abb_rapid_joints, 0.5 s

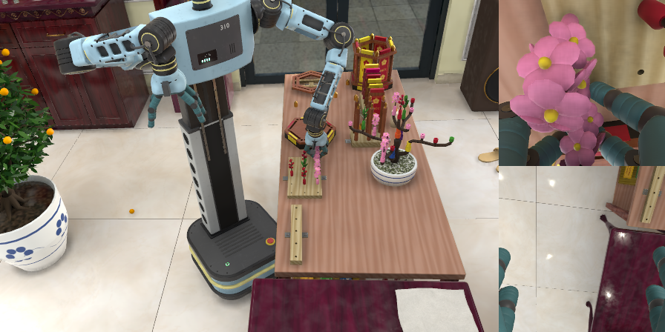R joints 131 56 -107 95 114 -105 -23, 455 -287 569, 0 0 -100, 47 88 0, 112, tips 19 -66 131, 19 66 131, -19 66 131, -19 -66 131. L joints 54 54 -115 100 56 -62 108, 265 309 43, -20 21 -96, -72 -69 0, 7, tips 19 12 131, 19 -11 132, -19 -6 131, -19 6 131. Torso joints 867. Base. Camera 1416 -566 1197, -69 34 -64, 51 86 -9
T_ROB_R: MoveAbsJ [130.6,56.2,-107.5,95.2,113.6,-104.7,-23.1], vmax, fine, tool0;
T_ROB_R: g_MoveTo 111.7;
T_ROB_R: Set_thumb [18.6,-65.9,131.1];
T_ROB_R: Set_index [18.6,65.7,131.2];
T_ROB_R: Set_middle [-18.6,65.7,131.2];
T_ROB_R: Set_ring [-18.6,-65.7,131.2];
T_ROB_L: MoveAbsJ [54.3,54.2,-114.6,99.7,56.2,-61.7,107.5], vmax, fine, tool0;
T_ROB_L: g_MoveTo 6.7;
T_ROB_L: Set_thumb [18.6,12.4,131.3];
T_ROB_L: Set_index [18.6,-10.6,131.7];
T_ROB_L: Set_middle [-18.6,-6.1,130.8];
T_ROB_L: Set_ring [-18.6,6.4,130.8];
Set_torso [867.0];
Set_base [0.0,0.0,0.0];

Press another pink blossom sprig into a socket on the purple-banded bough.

T_ROB_R: MoveAbsJ [130.6,56.2,-107.5,95.2,113.6,-104.7,-23.0], vmax, fine, tool0;
T_ROB_L: MoveAbsJ [57.5,59.1,-113.8,107.4,56.5,-66.0,107.8], vmax, fine, tool0;
T_ROB_L: g_MoveTo 0.0;
T_ROB_L: Set_thumb [18.6,-2.6,124.3];
T_ROB_L: Set_index [18.6,12.4,119.7];
T_ROB_L: Set_middle [-18.6,12.9,119.8];
T_ROB_L: Set_ring [-18.6,-12.6,119.8];
